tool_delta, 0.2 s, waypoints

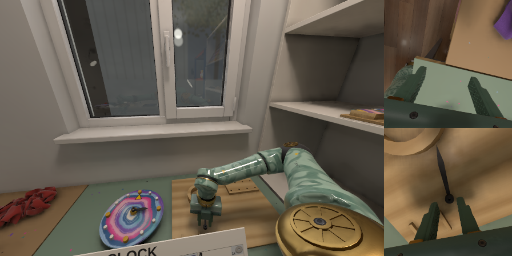R 51 530 348, 0 100 0, 100 0 -9, 30. L -566 392 -1, 0 100 -1, -17 1 99, 70. Base. Camera 574, 0 35 94, 100 0 0

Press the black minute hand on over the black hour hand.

R500500500 L500500500 B500500500
